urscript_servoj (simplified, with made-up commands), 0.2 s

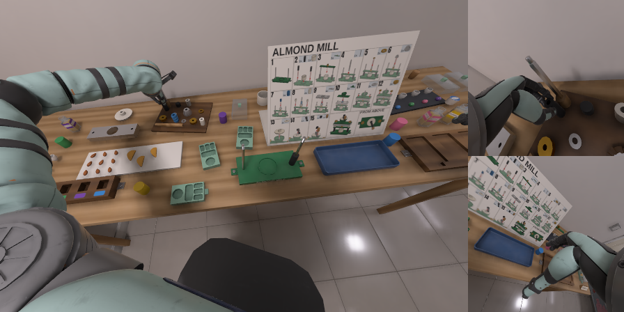R joints 83 106 -48 131 113 -85 78, 442 -303 241, 0 0 -100, 100 0 0, 81, tips 13 -10 103, 18 89 104, 3 90 105. L joints 84 81 -87 85 78 -79 134, 607 502 53, 21 -2 -98, -33 -94 -5, 10, tips 13 -29 103, 21 -53 105, 4 -51 104. Torso joints 183. Base. Head 17 46. Camera 173 24 467, 51 21 -84, 29 -96 -6
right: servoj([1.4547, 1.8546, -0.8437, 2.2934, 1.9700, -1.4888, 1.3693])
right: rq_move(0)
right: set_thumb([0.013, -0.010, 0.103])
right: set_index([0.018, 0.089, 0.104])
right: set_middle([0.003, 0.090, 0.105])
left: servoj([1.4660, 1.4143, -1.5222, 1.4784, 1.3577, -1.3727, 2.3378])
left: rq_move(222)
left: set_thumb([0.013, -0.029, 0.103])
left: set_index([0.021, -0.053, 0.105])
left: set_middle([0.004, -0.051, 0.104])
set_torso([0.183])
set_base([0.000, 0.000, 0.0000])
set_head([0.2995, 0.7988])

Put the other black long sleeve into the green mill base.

left: rq_move(255)
left: set_thumb([0.014, -0.042, 0.098])
left: set_index([0.018, -0.043, 0.102])
left: set_middle([0.005, -0.046, 0.102])
